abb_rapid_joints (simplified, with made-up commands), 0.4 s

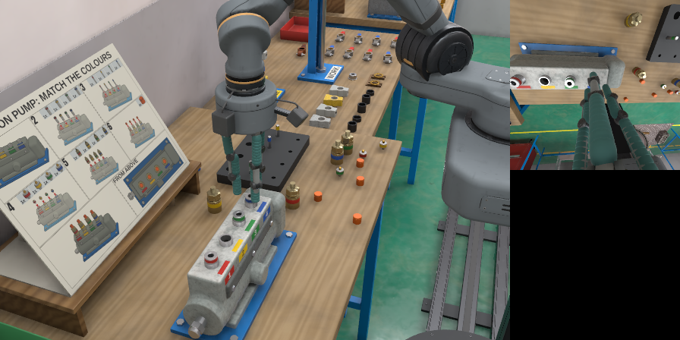R joints 17 -58 29 106 -14 52 -16, 483 190 925, 0 0 -100, 69 -73 0, 31. Torso joints 749. Base. Camera 182 950 1512, 30 -78 -56, -94 -34 -3
MoveAbsJ [17.2,-58.2,29.0,105.9,-13.9,52.4,-16.2], v10, fine, tool0;
g_MoveTo 31.0;
Set_torso [749.1];
Set_base [0.0,0.0,0.0];

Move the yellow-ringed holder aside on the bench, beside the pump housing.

MoveAbsJ [19.0,-51.5,30.7,100.1,-15.3,57.1,-22.9], v150, fine, tool0;
g_MoveTo 42.6;
Set_base [-0.1,0.0,0.0];
